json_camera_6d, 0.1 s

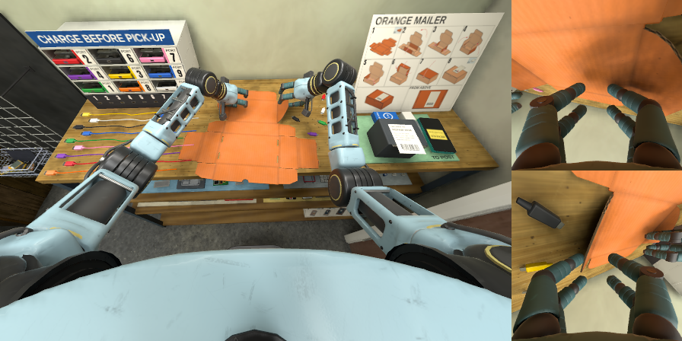R 116 -277 660, -51 -8 86, -86 -3 -51, 31, tips 19 -24 131, 19 23 131, -19 23 131, -19 -23 131. L -64 -279 687, 40 -13 91, -91 -13 38, 29, tips 17 22 130, 19 -23 131, -19 -23 131, -19 23 131. Base. Camera 1353, 0 -48 -88
{"right": {"position": [0.116, -0.277, 0.660], "rotation": [-0.065, 0.996, 0.058, -0.860, -0.026, -0.510], "gripper": 0.031, "thumb": [0.019, -0.024, 0.131], "index": [0.019, 0.023, 0.131], "middle": [-0.019, 0.023, 0.131], "ring": [-0.019, -0.023, 0.131]}, "left": {"position": [-0.064, -0.279, 0.687], "rotation": [-0.070, 0.982, 0.174, -0.914, -0.133, 0.385], "gripper": 0.029, "thumb": [0.017, 0.022, 0.130], "index": [0.019, -0.023, 0.131], "middle": [-0.019, -0.023, 0.131], "ring": [-0.019, 0.023, 0.131]}, "base": [0.000, 0.000, 0.000]}

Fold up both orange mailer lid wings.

{"right": {"position": [0.098, -0.284, 0.652], "rotation": [-0.066, 0.996, 0.058, -0.859, -0.027, -0.512], "gripper": 0.030, "thumb": [0.019, -0.023, 0.131], "index": [0.019, 0.024, 0.131], "middle": [-0.019, 0.023, 0.131], "ring": [-0.019, -0.023, 0.131]}, "left": {"position": [-0.064, -0.276, 0.691], "rotation": [-0.065, 0.984, 0.167, -0.911, -0.126, 0.391], "gripper": 0.031, "thumb": [0.019, 0.024, 0.131], "index": [0.019, -0.023, 0.132], "middle": [-0.019, -0.023, 0.131], "ring": [-0.019, 0.023, 0.132]}, "base": [0.000, 0.000, 0.000]}
